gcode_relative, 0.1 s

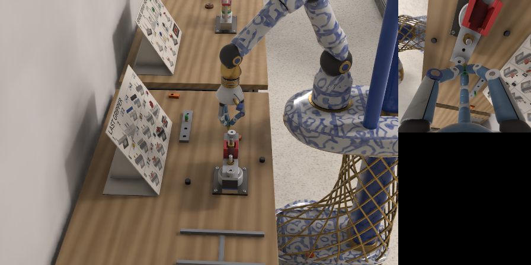R 432 226 1040, 2 0 -100, 99 -14 2, 7, tips 0 -11 146, 10 6 146, -11 6 146. Base. Camera 408 1770 2142, 7 -80 -60, -100 -7 -2

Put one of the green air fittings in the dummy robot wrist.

G91 G1 X-3.6 Y6.3 Z-3.9 A0.0 B0.0 C0.0 S12.4
